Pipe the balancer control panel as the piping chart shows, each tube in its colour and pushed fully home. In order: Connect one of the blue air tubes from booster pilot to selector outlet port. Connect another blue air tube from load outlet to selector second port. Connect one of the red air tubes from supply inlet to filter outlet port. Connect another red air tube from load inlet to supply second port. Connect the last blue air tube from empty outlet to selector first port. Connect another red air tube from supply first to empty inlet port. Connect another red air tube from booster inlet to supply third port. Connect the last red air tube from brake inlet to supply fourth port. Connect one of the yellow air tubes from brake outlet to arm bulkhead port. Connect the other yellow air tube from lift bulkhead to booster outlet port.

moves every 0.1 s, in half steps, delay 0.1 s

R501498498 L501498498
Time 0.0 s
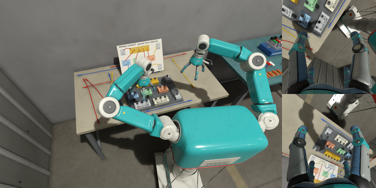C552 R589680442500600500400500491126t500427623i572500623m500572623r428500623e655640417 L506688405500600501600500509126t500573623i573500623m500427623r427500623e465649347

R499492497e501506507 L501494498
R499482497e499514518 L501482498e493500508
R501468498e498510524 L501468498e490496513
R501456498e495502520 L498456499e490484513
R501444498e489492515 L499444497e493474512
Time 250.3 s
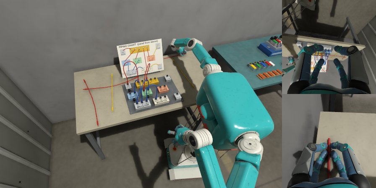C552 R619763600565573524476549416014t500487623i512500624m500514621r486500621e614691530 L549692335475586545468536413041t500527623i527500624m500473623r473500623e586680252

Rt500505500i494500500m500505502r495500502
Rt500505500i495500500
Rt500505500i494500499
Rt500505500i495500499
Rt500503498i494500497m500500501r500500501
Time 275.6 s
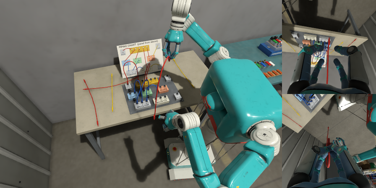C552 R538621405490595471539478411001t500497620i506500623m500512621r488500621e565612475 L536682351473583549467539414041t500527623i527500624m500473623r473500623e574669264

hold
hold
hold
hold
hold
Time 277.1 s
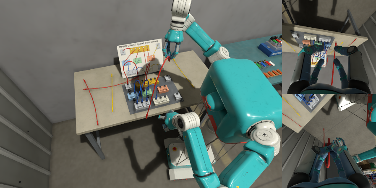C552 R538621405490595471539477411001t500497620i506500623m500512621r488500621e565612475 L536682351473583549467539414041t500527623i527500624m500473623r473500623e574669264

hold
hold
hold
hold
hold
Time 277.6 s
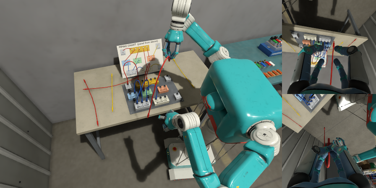C552 R538621405490595471539478411001t500497620i506500623m500512621r488500621e565612475 L536682351473583549467539414041t500527623i527500624m500473623r473500623e574669264

hold
hold
hold
hold
hold
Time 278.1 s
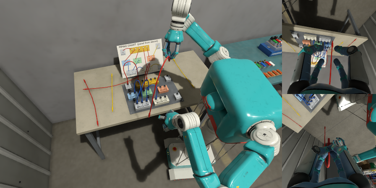C552 R538621405490595471539478411001t500497620i506500623m500512621r488500621e565612475 L536682351473583549467539414041t500527623i527500624m500473623r473500623e574669264

hold
hold
hold
hold
hold
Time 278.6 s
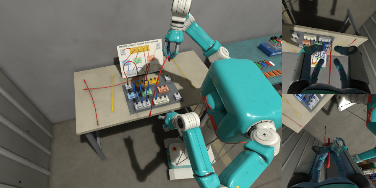C552 R538621405490595471539477411001t500497620i506500623m500512621r488500621e565612475 L536682351473583549467539414041t500527623i527500624m500473623r473500623e574669264

hold
hold
hold
hold
hold
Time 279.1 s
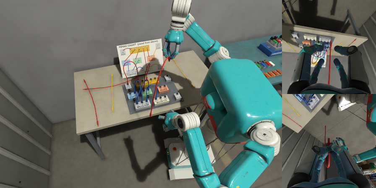C552 R538621405490595471539478411001t500497620i506500623m500512621r488500621e565612475 L536682351473583549467539414041t500527623i527500624m500473623r473500623e574669264

hold
hold
hold
hold
L500500502t500501501i498500500m500501500r502500500
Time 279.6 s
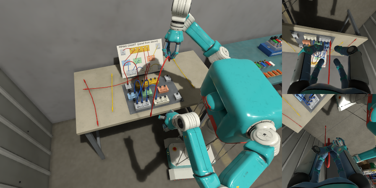C552 R538621405490595471539478411001t500497620i506500623m500512621r488500621e565612475 L536682351473583549467539414041t500527623i527500624m500473623r473500623e574669264

L493516514t500499500i494500498m500504499r505500499
L484536527500498502500t500489496i481500492m500518493r518500493
L475556540502498504500t500497499i494500498m500505498r505500498
L469568548502498504500t500488496i484500493m500516493r516500493
L466574552500498504500t500503502i508500503m500493503r492500503
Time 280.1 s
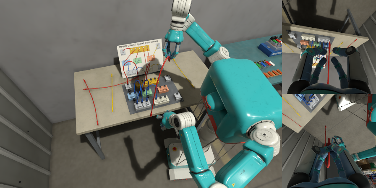C552 R538621405490595471539478411001t500497620i506500623m500512621r488500621e565612475 L532692358471582549467540414025t500521621i516500620m500483620r484500620e571676270

L466570556500498504500i509500504
L464560564502498504500t500506503
L463548566m500495502r495500502
L472528552500500502500
L482510533500500502500
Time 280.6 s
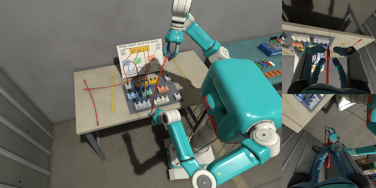C552 R538621405490595471539478411001t500497620i506500623m500512621r488500621e565612475 L522708374469581549467539414033t500524623i523500623m500477623r477500623e566684285

R504496500 L493500516
hold
hold
hold
L504494498t500495500i495500500m500504500r504500500
L508492497500502498500m500505500r505500500
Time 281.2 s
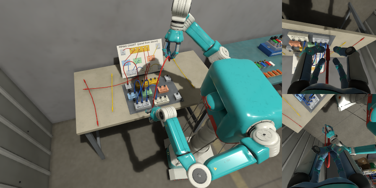C552 R538621406490595471539477411001t500497620i506500623m500512621r488500621e565612475 L520709377468581549467539414034t500524623i523500623m500477623r476500623e565684286

Lt500495500i494500500m500505500r505500500
Lt500495500i494500500m500505500r505500500
Lt500495500i494500500m500505500r505500500
Lt500495500i494500500m500505500r506500500
Lt500495500i494500500m500505500r506500500
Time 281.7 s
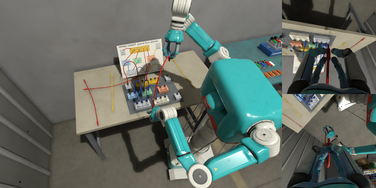C552 R538621406490595471539477411001t500497620i506500623m500512621r488500621e565612475 L521708377470581550467540414018t500515623i515500624m500484623r484500623e565683286

Lt500495500i494500500m500505500r506500500
Lt500495500i494500500m500505500r506500500
Lt500494500i498500499m500501500r501500499
Lt500494496i489500494m500510495r511500494
Lt500484489i474500482m500525483r526500482
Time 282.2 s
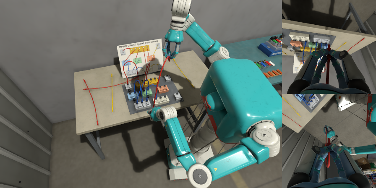C552 R538621406490595471539477411001t500497620i506500623m500512621r488500621e565612475 L521708377470581550467540414009t500509624i510500624m500487624r488500624e565683286

Lt500476480i465500469m500537468r536500469
Lt500475480i464500466m500538465r538500465
Lt500477481
Li466500467
hold
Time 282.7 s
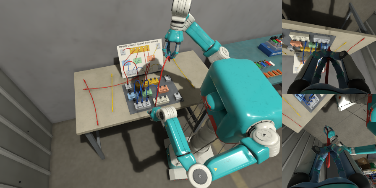C552 R538621406490595471539478411001t500497620i506500623m500512621r488500621e565612475 L521708377470581550467540414004t500506621i507500622m500489623r490500623e565683286

Lt500478482
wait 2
L502474500
L502456500
L502466500i466499468m499537464r537499465
L502486500
hold
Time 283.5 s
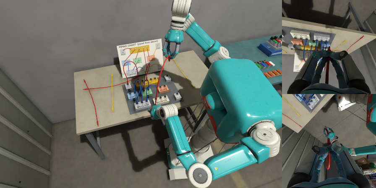C552 R538621406490595471539477411001t500497620i506500623m500512621r488500621e565612475 L521703377470581549467540414004t500506621i507500622m500489623r490500623e564680286

Li466499468m499537465r537499465
Li466498468m499537465r537499465
Li466498468m499537465r537498465 B501500494
Lt500478483i466498468m499537465r537498465 B504500484
Li466498468m499537464r537498465 B506500471
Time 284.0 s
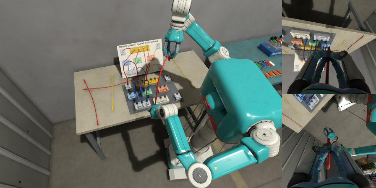C552 R537621408489595472537478410001t500497620i506500623m500512621r488500621e566612476 L519703379471581550464540415004t500506621i507500622m500489623r490500623e562680287

R502498502 L502498502i466498468m499537464r537498465 B508499459
Li466498468m499537464r537498465 B511498451
L500498504t499478483i466498468m499537464r537498465 B513496444
R498498502 Lt499478483i466498468m499538464r537498465 B514494438
Lt499478483i466498469m499538464r537498465 B516492434
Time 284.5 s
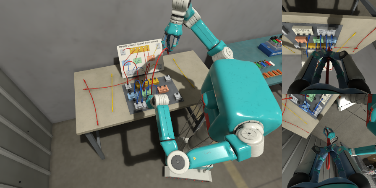C552 R538621425483595474518478404001t500497620i506500623m500512621r488500621e580612488 L515703401481581555448540424004t500506621i507500622m500489623r490500623e537680304

Lt499479483i466498469m499538464r537498465 B517489437
Lt499479483i466498468m499538463r537498464 B518486443
Lt499479483i466498468m499538463r537498464 B519484444
Lt499479483i466497468m499538463r537498464 B519482445
Li466497469m498538464r537498465 B519479447
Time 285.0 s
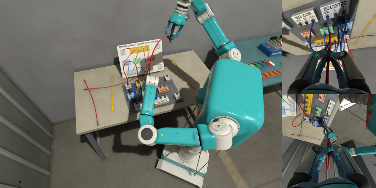C552 R546621451477595480490478403001t500497620i506500623m500512621r488500621e604612498 L516703435498581558428540443004t500506621i507500622m500489623r490500623e508680335

Lt499479483i466497469m498538463r537498465 B518477451
Lt499479484i466497469m498538463r537498465 B517475457
Lt499479484i467497469m498538463r537497465 B515473465
Lt499479484i467497469m498538463r537497465 B513471474
R500498500 Lt499479484i467497469m498538463r537497464 B510470484
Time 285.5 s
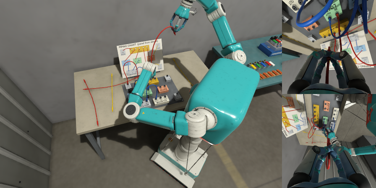C552 R554621470473595486468477408001t500497620i506500623m500512621r488500621e621612502 L522703460512581557417540460004t500506621i507500622m500489623r490500623e492680365

Lt499479484i467497469m498538463r537497464 B507468495
L502496496t499479484i467497470m498538463r537497465 B503467506
Lt499479484i467497470m498538463r537497465
R503496492 Li467497470m498538463r537497465
Lt499480485i467497470m498538463r537497465
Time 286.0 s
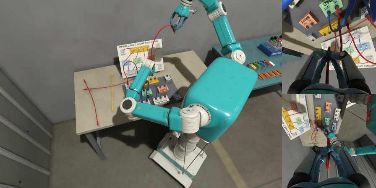C552 R553621471473595487467478408001t500497620i506500623m500512621r488500621e621612503 L520703463512581557417540462004t500506621i507500622m500489623r490500623e489680368

Lt499480485i467497470m498538463r537497465
Lt499480484i467497469m498538462r537497464
Lt499480485i467497470m498538462r537497464
Lt499480485i467497470m498538462r537497465
Lt499480485i467497470m498538463r537497465
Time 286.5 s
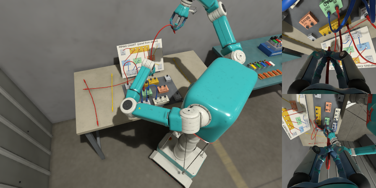C552 R553621472473595487467478408001t500497620i506500623m500512621r488500621e621612503 L521703463512581557417540462004t500506621i507500622m500489622r490500623e489680368

Lt499480485i467497470m498538463r537497465
Lt499480485i467497470m498538462r537497464
Lt499480485i467496470m498538462r537497464 B500500500
Lt499480485i467496470m498538462r537497464
Lt499480485i467496470m498538462r537497464
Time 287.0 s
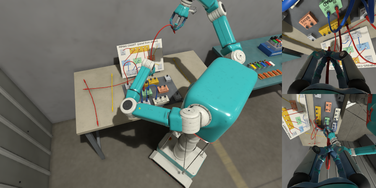C552 R552621472473595486467477408001t500497620i506500623m500512621r488500621e620612504 L520703463512581557417540461004t500506621i507500622m500489622r490500623e489680367

Lt499480485i467496470m498538462r537497464
R507496496 L506496498t499480486i467496471m498538463r537497465
Lt499480485i467496471m498538462r537497464
Lt499480485i467496471m498538461r537497464
R500498500 Lt499480485i468496471m498538461r537497464
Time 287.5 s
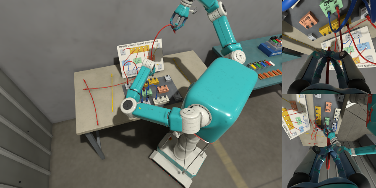C552 R553621472473595486467477408001t500497620i506500623m500512621r488500621e621612503 L521703463512581557417540461004t500507621i507500622m500489622r490500623e489680368

L500496497t499480485i468496471m498538462r537497464
Lt499480485i468496471m498537462r537497464
R502496496 Lt499480485i468496471m498538462r537496464
Lt499480486i468496472m498538463r537496465
Lt499481486i468496472m498538463r537496465
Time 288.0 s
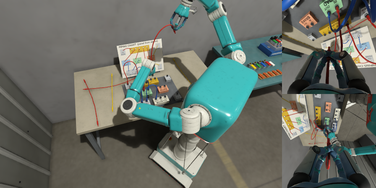C552 R553621472473595487467477408001t500497620i506500623m500512621r488500621e621612503 L521703463512581557417540462004t500507621i507500622m500489622r490500623e489680368

Lt499481486i468496472m498538463r537496465
Lt499481485i468496471m498538462r537496464
Lt499481486i468496472m498538463r537496464
Lt499481486i468496472m498538462r537496464
Lt499481486i468496472m498538462r537496464
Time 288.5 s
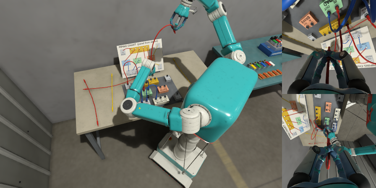C552 R553621472473595487467477408001t500497620i506500623m500512621r488500621e621612503 L521703463512581557417540461004t500507621i507500622m500489622r490500623e489680368

Lt499481486i468496472m498538462r537496464
Lt499481486i468496472m498538462r537496464
Lt499481486i468496472m497538462r537496464
L502486499t499481486i468495472m497538462r537496464
L502470499t499481486i468495472m497538462r537496464
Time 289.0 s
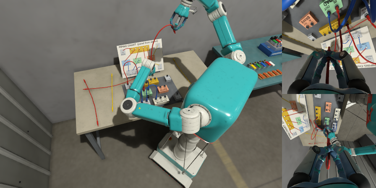C552 R553621472473595487467477408001t500497620i506500623m500512621r488500621e621612503 L521702463512581557417540462004t500507621i507500622m500489622r490500623e489680368

L502450499t499481487i468495473m497538462r537496464
L502438499t499481487i468495473m497538462r537496464
L502440499t499481487i468495473m497538462r537496464
L502454499t499481487i468495473m497538462r537496464
L502472499t499481486i468495473m497538462r537496464
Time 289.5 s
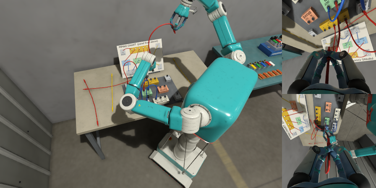C552 R553621472473595487467477408001t500497620i506500623m500512621r488500621e621612503 L521689463512581557417540462004t500507622i507500622m500489622r490500623e489672370

Lt499481486i468495473m497538462r537496464
Lt499481487i468495473m497538462r537496464
L502496499t499481487i469495473m497538462r537496464
Lt499481487i469495473m497538462r537496464
Lt499481487i469495473m497538462r537496464
